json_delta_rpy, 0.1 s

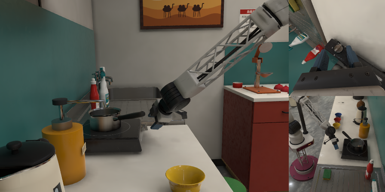R 734 166 74, 71 -14 -69, -59 42 -69, 52. Camera 43 965 392, 67 -72 -19, -73 -68 -3

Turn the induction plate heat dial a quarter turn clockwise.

{"arm": {"position": {"x": 2.0, "y": 0.5, "z": -2.1}}}
